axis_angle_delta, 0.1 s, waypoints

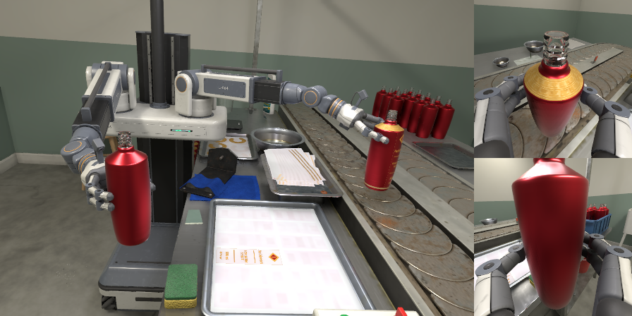R 772 103 210, 70 72 0, 72 -70 1, 72, tips 0 -44 145, 12 45 147, -12 45 146. L 502 755 277, 58 76 -30, 79 -61 0, 70, tips 0 44 145, 12 -43 147, -12 -43 147. Camera 1325 284 529, -92 5 -38, 3 100 7

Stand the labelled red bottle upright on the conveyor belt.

right position: 0.0 -0.1 0.1; rotation: -0.84 -0.23 0.50 0.2; gripper: 5.8; thumb: 0.0 3.3 -0.8; index: 0.0 -3.0 -0.5; middle: 0.0 -3.0 -0.5
left position: -3.8 4.0 -2.9; rotation: 0.01 0.18 0.98 0.6; gripper: 5.5; thumb: 0.0 -3.4 -0.9; index: 0.0 2.9 -0.6; middle: 0.0 2.9 -0.6
